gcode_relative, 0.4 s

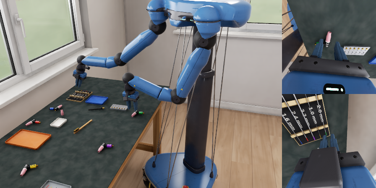R 504 -712 61, 18 -23 -96, 60 -74 29, 13. L 325 -143 65, -13 -9 -99, 53 -85 0, 38. Base. Camera 1024 1186 897, -45 -78 -44, -86 51 -3

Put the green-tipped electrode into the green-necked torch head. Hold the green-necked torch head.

T1 G91 G1 X-1.8 Y1.1 Z-31.4 A0.0 B0.1 C0.5 S13.3
T2 G91 G1 X-2.2 Y1.6 Z-35.2 A-0.5 B0.0 C-0.5 S38.1
